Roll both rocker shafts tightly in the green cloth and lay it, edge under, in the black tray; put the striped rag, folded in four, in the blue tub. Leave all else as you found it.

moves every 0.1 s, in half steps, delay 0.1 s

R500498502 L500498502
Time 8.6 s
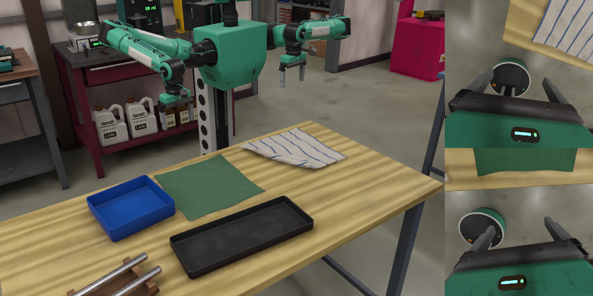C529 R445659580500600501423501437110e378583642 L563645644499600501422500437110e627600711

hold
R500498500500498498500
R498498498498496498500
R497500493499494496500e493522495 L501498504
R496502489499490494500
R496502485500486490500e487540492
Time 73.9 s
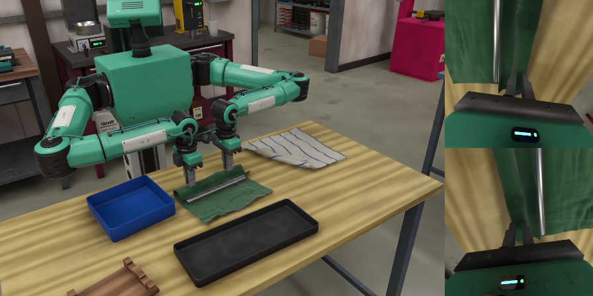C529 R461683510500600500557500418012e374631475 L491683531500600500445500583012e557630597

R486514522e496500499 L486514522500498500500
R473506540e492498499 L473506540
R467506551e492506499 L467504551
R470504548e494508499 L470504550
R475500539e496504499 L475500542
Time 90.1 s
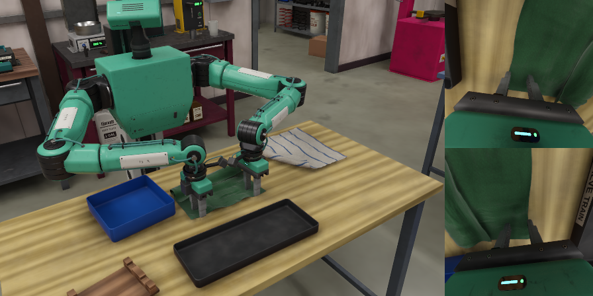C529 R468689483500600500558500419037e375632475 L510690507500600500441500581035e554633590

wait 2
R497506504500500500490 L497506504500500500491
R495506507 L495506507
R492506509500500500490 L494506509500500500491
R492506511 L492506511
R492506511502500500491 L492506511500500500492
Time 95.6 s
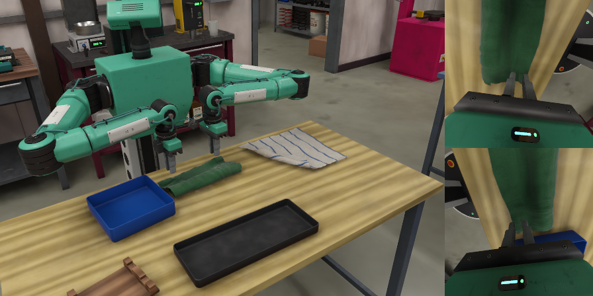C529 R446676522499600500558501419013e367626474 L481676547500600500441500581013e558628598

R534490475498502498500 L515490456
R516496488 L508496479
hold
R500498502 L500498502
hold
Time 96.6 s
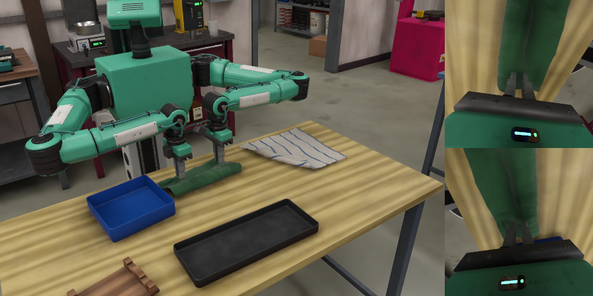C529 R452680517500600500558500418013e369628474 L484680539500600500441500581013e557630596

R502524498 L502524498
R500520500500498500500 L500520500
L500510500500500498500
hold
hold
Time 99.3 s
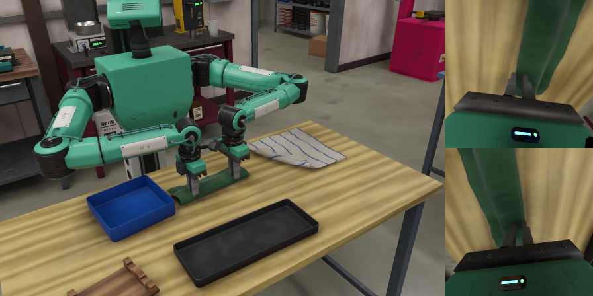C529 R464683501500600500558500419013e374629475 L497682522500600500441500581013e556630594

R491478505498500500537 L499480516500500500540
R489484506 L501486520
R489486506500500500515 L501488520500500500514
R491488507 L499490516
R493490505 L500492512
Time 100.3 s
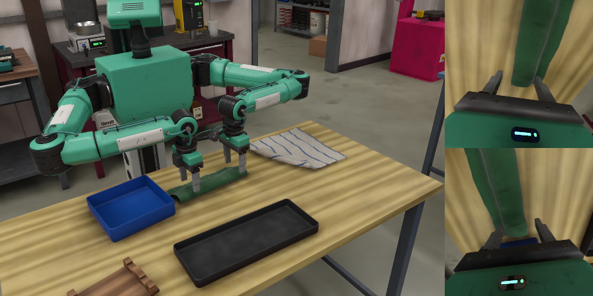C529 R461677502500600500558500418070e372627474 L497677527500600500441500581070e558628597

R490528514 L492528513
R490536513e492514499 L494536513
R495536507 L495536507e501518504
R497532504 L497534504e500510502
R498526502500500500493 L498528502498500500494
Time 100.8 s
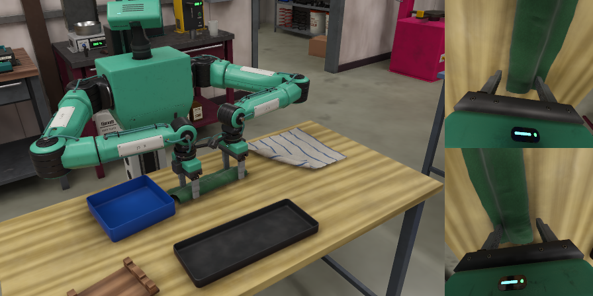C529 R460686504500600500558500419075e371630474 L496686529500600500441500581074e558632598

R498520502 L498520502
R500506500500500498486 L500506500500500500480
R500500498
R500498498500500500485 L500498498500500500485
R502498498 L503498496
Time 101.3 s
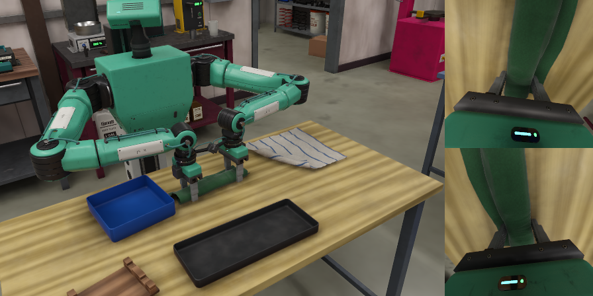C529 R460688504500600500558500419043e371632474 L496689529500600500441500581043e558634598

R502498498
hold
hold
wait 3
R498474502 L500476500
R498450502 L500450500
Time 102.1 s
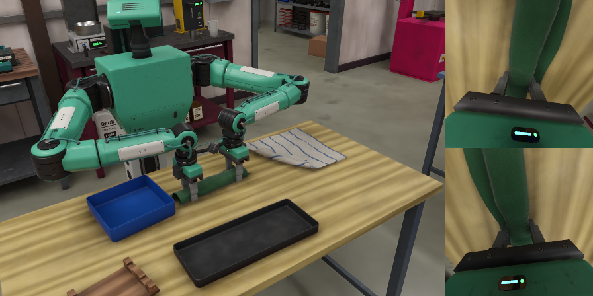C529 R460687503500600500558500418043e371631474 L496687528499600500442499581043e558633598

R500428500 L498428500
R501420496 L501416494
R510424475498500500500 L510424473498500498500
R520440453496502497500 L521440449496502497500
R527466432496502497500 L530466426496502497500e483478465
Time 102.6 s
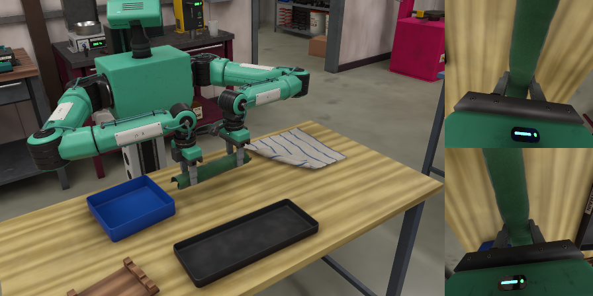C529 R463669498501600499557499418043e372622474 L499669522501600499442501582043e557624595

R534488418496502497500 L536488415496502497500e478490460
R537498413494504497500 L539496409494502497500e476496460
R534500414494504497500 L539498409492502497500e473500455
R535496412494502497500 L539496409492502497500e469500452
R535498412494502497500 L539498411494502497500e464494449
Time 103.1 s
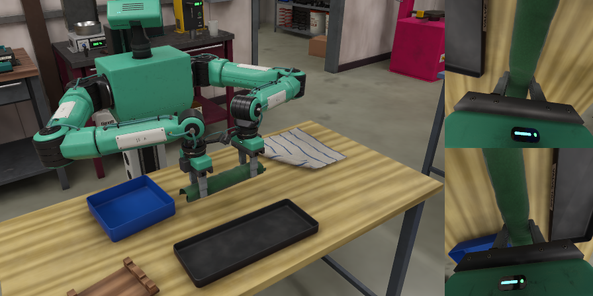C529 R473668474503600496555495417043e377621475 L509668498503600495445505583043e550623583

R535502412494504497500 L539500409495502495500
R535500412494504497500 L539498409495502495500
R535498412494504497500 L539498411494502497500
R535500412492504497500 L539498411492502497500
R535500412 L539498411493502495500
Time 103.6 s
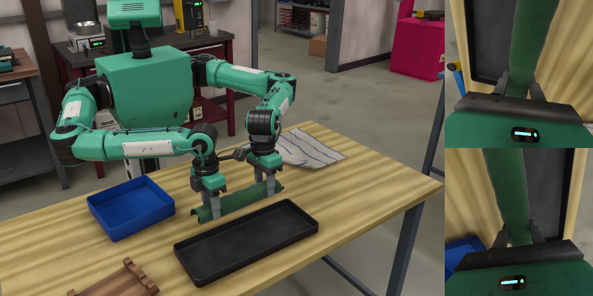C529 R483669450505600492552490415043e389622477 L520670472505600492448510585043e537622569

R534498414494504497500 L539498413494502497500
R528498430494504497500e565492525 L532496426494502497500
R519498448494502497500 L523496447
R508494473 L512494476
hold
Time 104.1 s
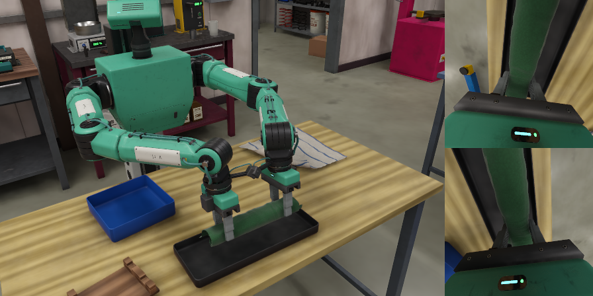C529 R490670433507599489550487414043e402620482 L528670455506599488450513586043e520621555

hold
hold
hold
R498502498494500497500 L500500500495500495500
R497508493489500494500 L501506496489500492500
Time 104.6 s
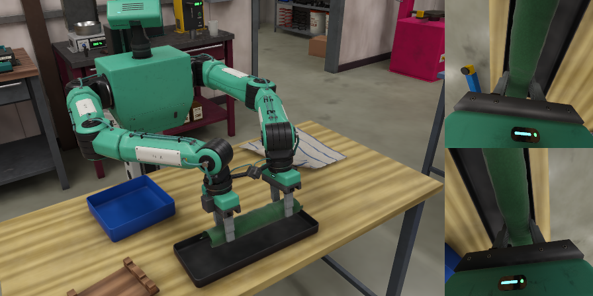C529 R490670433508599487550484415043e401621482 L528670454508599487450516585043e521621556

R498512489487502494500 L501512492487498492500
R498512489485502493500 L499512492485498493500e513510508
R498514489483500491500 L501512492483498491500e517508509
R498514489485500491500 L501512492483500491500e515510509
R496514489485500491500 L499512492485500491500
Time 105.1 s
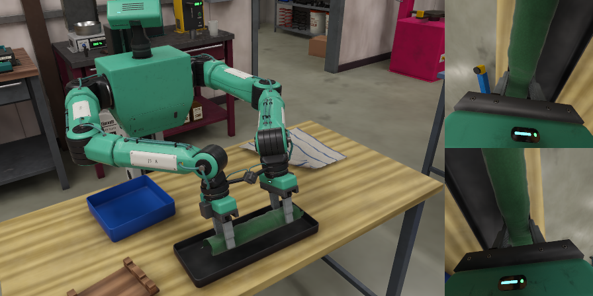C529 R490675430515595474548470418043e394624479 L528675451515595473452531582043e527623559

R495512491485500491500 L499512492485498491500
R494512497489500494500 L498512498489498494500
R493514505494500497500 L497514506492500497500
R492518513e498508498 L494516513498498500500
R487520516504502503500e500504500 L491518519504498503500
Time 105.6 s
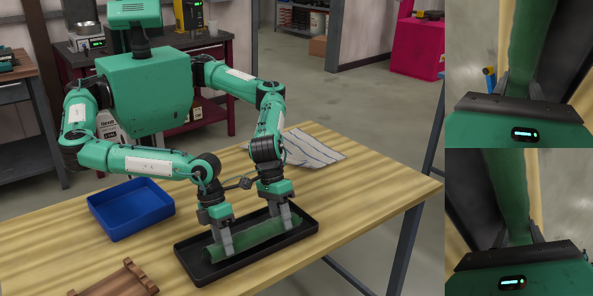C529 R490680429520592466546461420043e389626478 L527680450519592466454539580043e530626562

R487514518509500506500e506508503 L491514521507500505500
R489510518511500508500e515508505 L491510519511498508500
R489508518513502508500 L493506519515498509500
R489506516515500509500 L493504519515498509500
R489506516515500509500 L491504519515498509500
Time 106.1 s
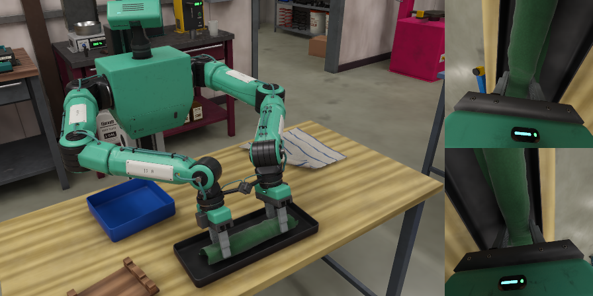C529 R487684433514596477548473417043e391628478 L525684454513596476452527583043e529628561

R489504518515500509500 L493504519515498509500
R489504516515500509500 L493504517515498509500
R490504514514500510500 L493504515515498509500
R490506513514500510500 L493506515515498509500
R492504513515500509500 L495506515515498507500
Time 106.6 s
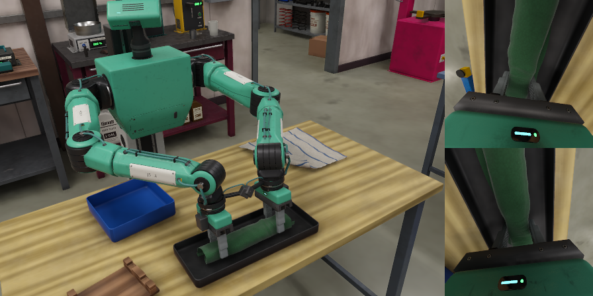C529 R485686437506599490550489414043e396629480 L523686458505599490450511586043e524629557

R492504513515500509500 L493506515515498507500
R492506513515500509500 L493504515515498509500
L496502512
L499500506504500501500
R497500504500500502500
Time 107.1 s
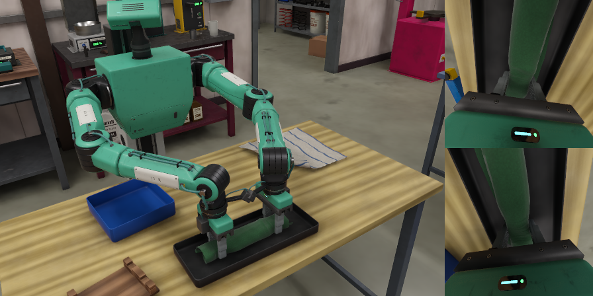C529 R484687438501600500550499414043e400629481 L522688460500600500450500587043e518629554

hold
R497502504
R497498504498500500500 L501496504498498498500
R498484502492500497500 L501482504491498494500
R500470498485500491500e477482490 L504466501483498491500
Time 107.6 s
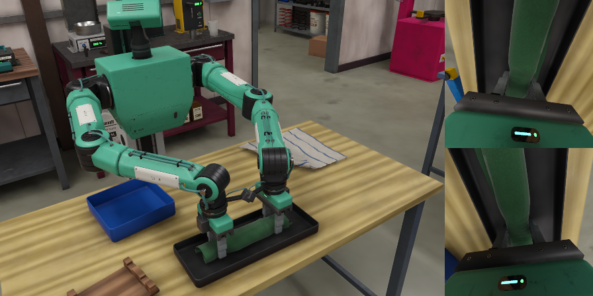C529 R484687438502600498550497414043e398629481 L522687460502600498450503586043e520629555

R503458494480502489500 L507456497480498489500
R504456490476502488500 L507456493478500488500
R504468488476500488500 L508468491476500488500
R504478487478500488500 L510478489476498486500
R504484487478502488500 L510482487476498486500
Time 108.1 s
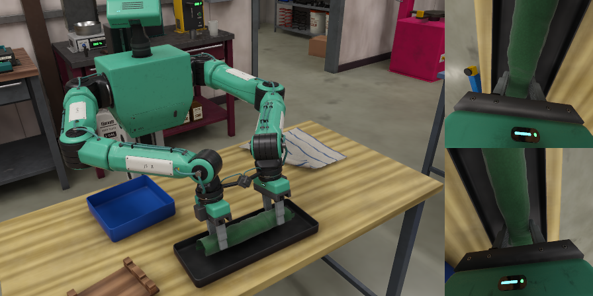C529 R486679436513597478549475416043e390625478 L524679457512597478451525584043e531626562

R505486485476502488500 L510482487476498486500
R507486485476500486500 L510484486476498486500e514496512
R507486483476500486500 L512484486476498486500e513494510
R507486483476502488500 L511484484476500488500
R507486483476502488500 L513484484476500488500
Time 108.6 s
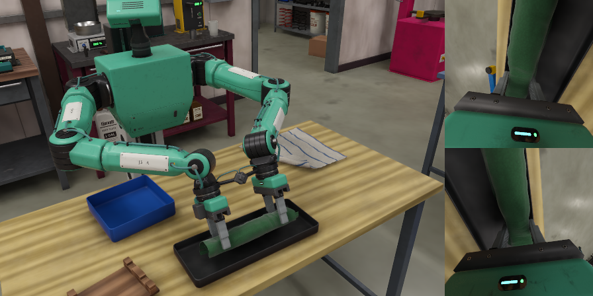C529 R488677431524588458544452424043e384625476 L526677452524588458456548576043e536625567

R509486483476500486500 L512484486476498488500
R507488483476500486500 L510484486476498486500
R505486483476500488500 L510484486476498486500
R507486485478500488500 L512484486476498488500
R506486487480502489500 L512484488478498488500
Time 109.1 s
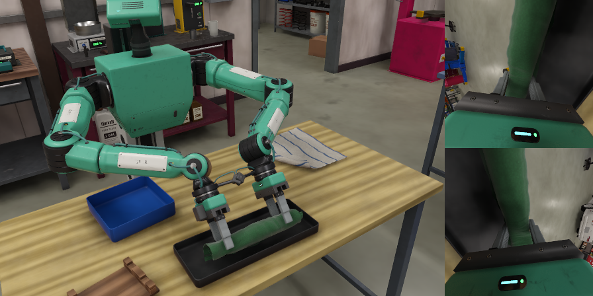C529 R491675426534574441537432436043e380626475 L529675448533574441463568563043e538627570

R504488488481502491500e502504500 L510486489481498491500
R499490492e504502501 L505488495489498494500
R496492497496500497500e502502500
Re502504500
hold
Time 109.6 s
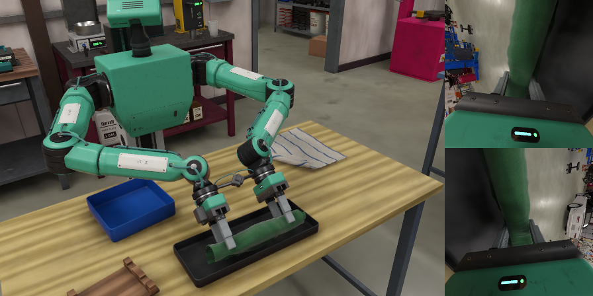C529 R492674424537567436534426442043e379627475 L530674446537567435466574558043e539627570

hold
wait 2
R496506501 L501504504
R495518503 L501516504
R495524503 L501522504
R495522505 L501520506
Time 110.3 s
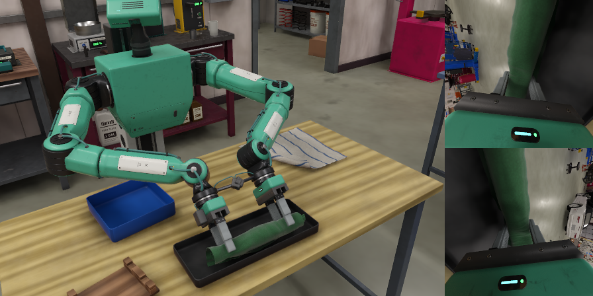C529 R492678425537567436534426442043e379629475 L530678446537567436466574558043e539630570

R492516509 L498514510
R490510511 L496508513500498502500
R490506513502502502500 L493504515
R490506514 L495502515502498502500e502498502
R492504513508500503500e504498501 L497502516507498505500
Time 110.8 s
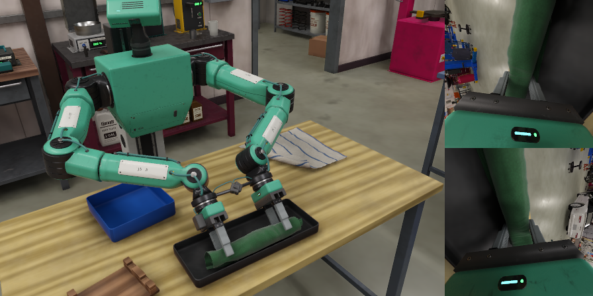C529 R490682427536568436535427441043e378631475 L528682449536568436465573559043e540631571

R492502511515500509500e510490502 L496500513515498509500
R492500509518500511500e522490502 L496498512518498511500
R492502509520502511500e522496504 L496500510520500513500
R492500509522500512500e522492504 L496500510520498513500
R492502509520500511500 L496500510520498511500
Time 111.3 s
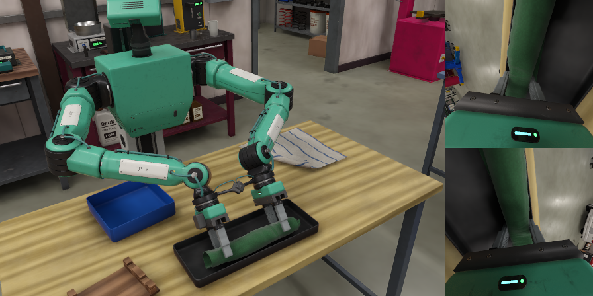C529 R489684429529582450541442430043e381628476 L527684451528581449459558570043e537629569

R494502509520500511500 L496500512520498511500
R494502509522502512500 L496500510522498514500
R494502509522502514500 L496502510522498514500
R494502509520500513500 L498502510520498511500
R495502507520500511500 L498502510520498511500
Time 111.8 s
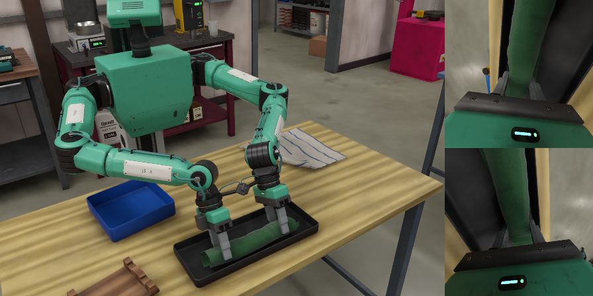C529 R488685431519593467547462420043e388628477 L526685453519593467454538580043e532629563

R493504507522500512500 L497502508520498511500
R493506507522502512500 L497502508520498511500
R493506507520502513500 L497502508522498512500
R493506507520500513500 L497502508522498512500
R493506507522500514500 L497502508520498511500
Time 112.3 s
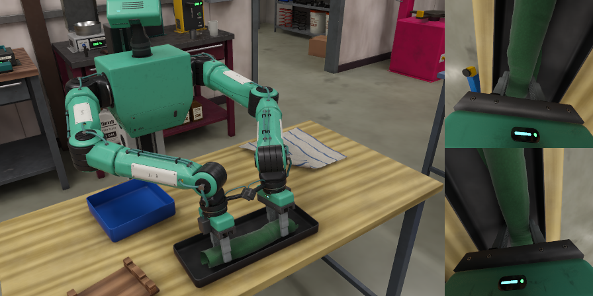C529 R487687432508599486550484415043e398628481 L525687454507599487450515585043e520629555

R495506507520500511500 L499502508518498511500
R494506509518500511500 L498502510515498509500
R495504507513500508500 L496502512510498504500
R495504505505500505500 Le437498475
Le463500488
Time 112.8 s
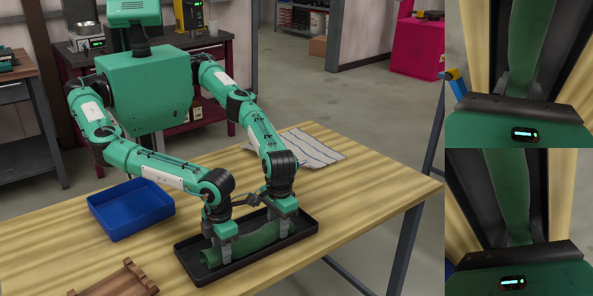C529 R487687433501600500550499414043e408628485 L525687455500600499449501586043e502627546

Le475502492
Le479502492
Le479502492
R497502506
R497498504496500499500 L501494504495500495500
R497492504490500496500 L501488506489500492500
R497486506489500494500 L501482508487498492500
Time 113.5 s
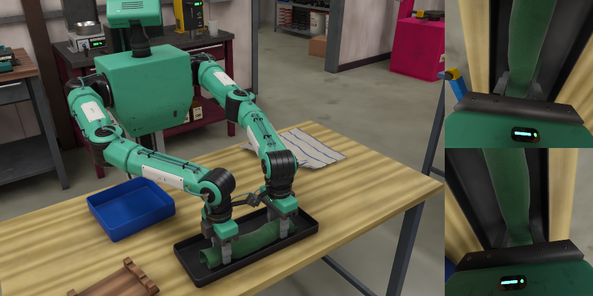C529 R487687433501600497550497413043e405628484 L525687454502600497450503587043e511628550

R497478504485500491500 L501476506483498491500
R496470501480502489500e461486481 L499468504478500488500e563488535
R498468500476502486500e456484483 L502464502474500486500e559484534
R501470496476500486500e464488486 L504470499474498486500e542490527
R504478490476500486500 L507478493474498486500e531498521
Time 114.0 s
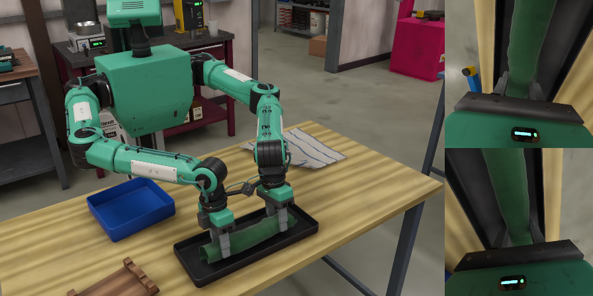C529 R487682433511597480549477416043e392625479 L525682455512597480451523584043e528625560

R505484485474502486500 L510482487474500486500e525502520
R507486485474502486500 L510484486472500485500e522500516
R507486485474500486500 L510486487472498485500
R507486483474500486500 L510484487472498485500
R507488485474502486500 L510484487472498485500
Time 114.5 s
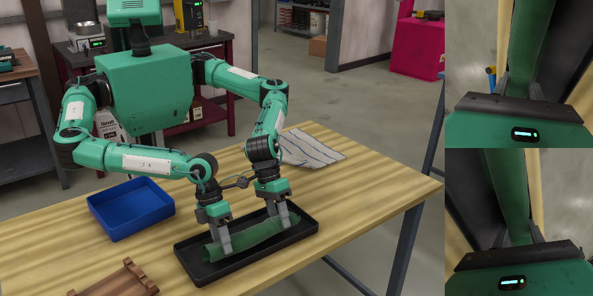C529 R489679429524588459544452424043e385625476 L527679451524588458456548576043e535625566

R505488483474502486500 L510484486472500485500
R507486485474500486500 L510484486474500486500
R505486485474502486500 L510484487472498485500
R505486485474502486500 L510484489472498485500
R504490488476500488500 L510488491474498488500e507508507
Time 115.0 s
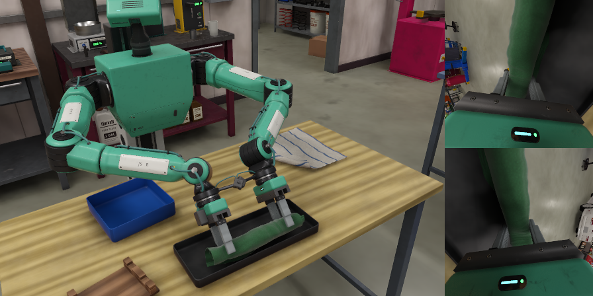C529 R492677425535572440536431438043e381627476 L530677446535571439464570561043e538627570

R504496490481500491500e502514500 L509494493479498491500
R499504494487502494500e506512501 L505502497487500494500
R496512501 L502508502
R492516509500500500500 L496514512498498500500
R490510514504500503500 L493508517502498502500
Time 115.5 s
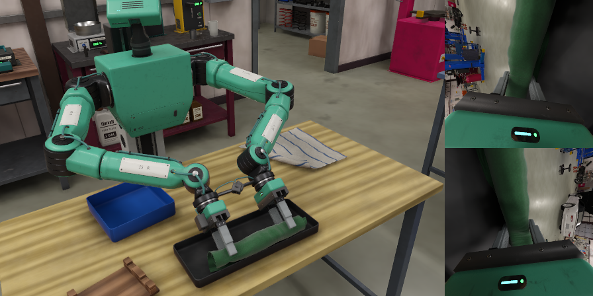C529 R493679423539562432531422446043e379630476 L531679445539561431469579553043e539630571

R487504518506500503500 L491502521505498505500
R487500520506500503500 L490498523505500505500
R487498520506502503500 L490496523505500505500
R487498520505502505500 L491496521505498505500
R487498518507500505500 L491496521505498505500
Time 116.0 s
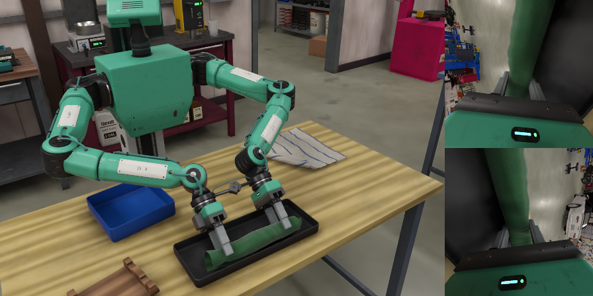C529 R490682428537567436534426442043e377629475 L528682450537567435467575558043e541629572

R489500518510500504500 L491498521507498505500
R489500516511502506500 L491498519511498508500
R490500513516502511500e518488501 L494498513516498511500
R492500509522500514500e522486504 L496498512522498514500e485494481
R494502509526500514500e526492504 L496500512524498514500e481490481
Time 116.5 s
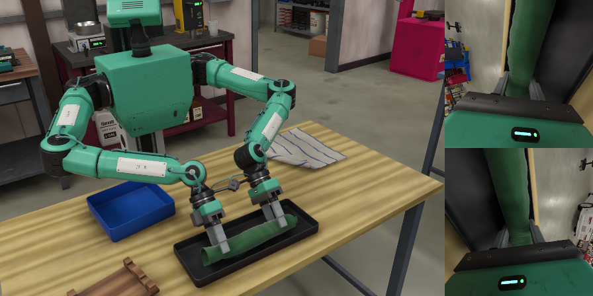C529 R488683432531577445539437433043e379627475 L526684453532577444461564566043e540628571

R494500509526500512500 L496500512524498514500e479490478
R492502509524502514500 L496502512524498516500
R492500509524502514500 L496500512524498516500
R494500509526500514500 L496502512526498514500
R492502509526500514500 L496502512524498514500
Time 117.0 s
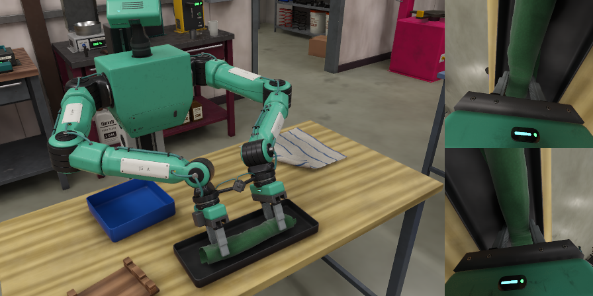C529 R487685434520592465546460421043e386627477 L525685456520591464454541579043e534627566

R492504509524502514500 L496502512524498514500
R494504509524502514500 L496504512524498514500
R492504509524502514500 L496504510524500514500
R492504509526500514500 L496504510526500514500
R492506509526500514500 L496502512524498512500
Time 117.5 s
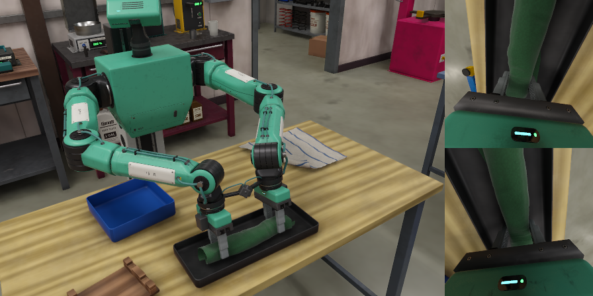C529 R485686436507599488550486414043e396628480 L524687457507599487450515586043e524628557

R492506509520502513500 L494502511521498509500
R495502507511502508500
hold
hold
R497480504 L499478504500500500500
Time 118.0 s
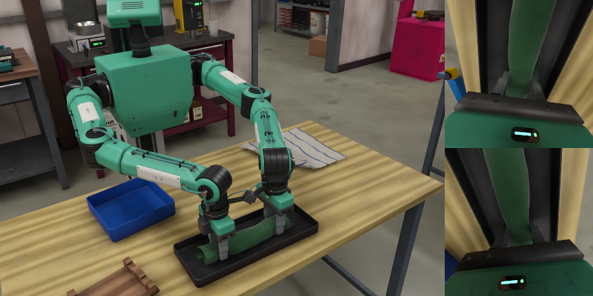C529 R485687437500600500550500413043e402628482 L523687459501600499449501586043e517628553

R497456504500500500500e510476502 L499454506
R497436506e506466501 L499434508
R496428513e500468500 L497428516
R490436535e483476493 L492436535
R485450556e466482486 L487452557
